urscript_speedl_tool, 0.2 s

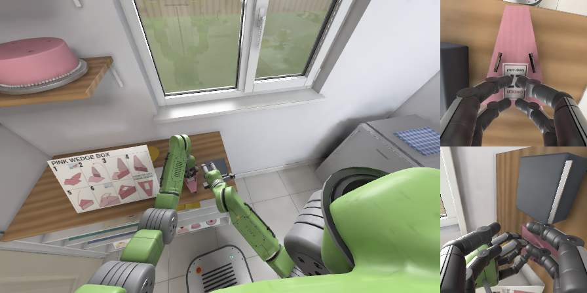R -61 645 378, -34 54 77, 21 84 -50, 35, tips 18 -25 147, 18 26 147, -18 25 147, -18 -26 147. L -173 726 413, 0 100 1, -94 0 -33, 5, tips 19 11 146, 18 -10 146, -18 -11 146, -18 10 146. Base. Camera 1662, 0 77 64, 100 0 0

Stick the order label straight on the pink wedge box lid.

speedl(in_tool([0.000, 0.000, 0.000, 0.00, 0.00, 0.00]), a=5) # right
rq_move(184) # right
set_thumb([0.000, 0.000, 0.000]) # right
set_index([0.000, 0.000, 0.000]) # right
set_middle([0.000, 0.000, 0.000]) # right
set_ring([0.000, 0.000, 0.000]) # right
speedl(in_tool([0.001, 0.003, 0.003, 0.00, 0.00, 0.00]), a=5) # left
rq_move(250) # left
set_thumb([0.000, 0.000, 0.000]) # left
set_index([0.000, 0.018, -0.009]) # left
set_middle([0.000, 0.018, -0.007]) # left
set_ring([0.000, -0.019, -0.005]) # left
set_base([0.000, 0.000, 0.00])
